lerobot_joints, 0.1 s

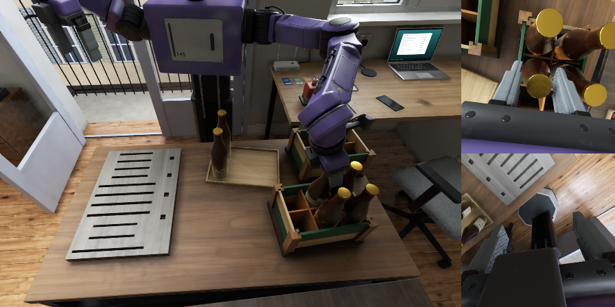R joints 157 53 55 108 -5 -125 111, 401 -240 412, 0 0 -100, -34 -94 0, 94. L joints 105 46 71 69 -53 -124 -13, 589 422 213, -10 37 -92, 97 24 0, 44. Torso joints 835. Base. Camera 948 204 669, -66 -6 -75, -9 100 0
{"right_j1.pos": 156.7, "right_j2.pos": 52.7, "right_j3.pos": 54.7, "right_j4.pos": 108.2, "right_j5.pos": -5.3, "right_j6.pos": -124.9, "right_j7.pos": 110.5, "right_grip.pos": 100, "left_j1.pos": 105.1, "left_j2.pos": 46.0, "left_j3.pos": 71.2, "left_j4.pos": 68.6, "left_j5.pos": -53.0, "left_j6.pos": -123.6, "left_j7.pos": -13.3, "left_grip.pos": 46, "t1.pos": 835.0, "forward.pos": 0.0, "left.pos": 0.0, "turn_left.pos": 0.0}

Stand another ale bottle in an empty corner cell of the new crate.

{"right_j1.pos": 156.7, "right_j2.pos": 52.8, "right_j3.pos": 54.7, "right_j4.pos": 108.2, "right_j5.pos": -5.3, "right_j6.pos": -124.9, "right_j7.pos": 110.6, "right_grip.pos": 100, "left_j1.pos": 106.9, "left_j2.pos": 45.7, "left_j3.pos": 70.8, "left_j4.pos": 68.3, "left_j5.pos": -51.0, "left_j6.pos": -125.7, "left_j7.pos": -12.7, "left_grip.pos": 46, "t1.pos": 835.0, "forward.pos": 0.0, "left.pos": 0.0, "turn_left.pos": 0.0}
